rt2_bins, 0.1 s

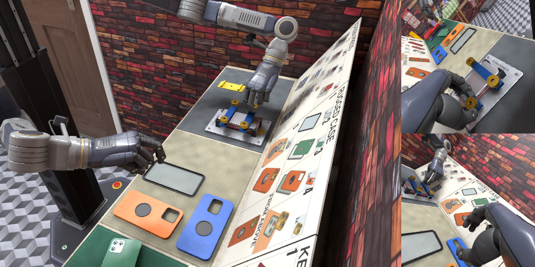R 437 -140 142, 39 35 -85, 63 57 53, 37, tips 15 20 125, 24 73 125, 6 73 125, -10 40 66, -21 39 59. L 562 264 69, 1 0 -100, 26 97 0, 19, tips 15 -30 124, 23 -64 125, 6 -63 125, -11 -43 56, -22 -42 51. Base. Camera 755 -508 635, -34 67 -66, 91 42 -3

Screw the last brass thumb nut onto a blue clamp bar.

0 128 128 128 128 128 128 156 128 128 128 128 128 128 128 128 128 128 128 128 128 128 128 128 128 128 128 129 138 244 128 128 128 128 128 128 128 128 128 128 128 128 128 128 128 128 128 128
